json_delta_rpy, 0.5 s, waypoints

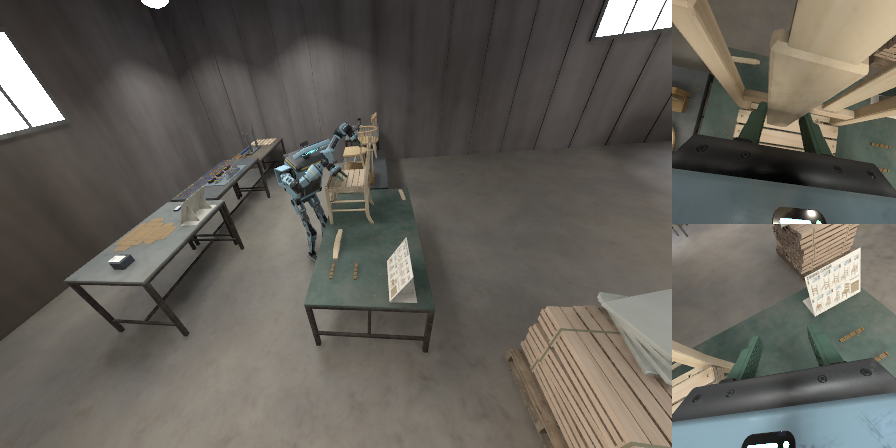R 631 -20 1233, 75 29 -60, 36 -93 0, 63. L 376 457 1327, 45 37 -81, 63 -77 0, 45. Base. Camera 2078 -1290 2104, -65 50 -57, 67 73 -12

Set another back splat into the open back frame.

{"right": {"position": {"x": -0.2, "y": 0.2, "z": 0.1}}, "left": {"position": {"x": 35.1, "y": 45.4, "z": 9.2}, "grip": 0.32}, "base": {"forward": 0.1, "left": -0.1, "turn_left": 0.0}}
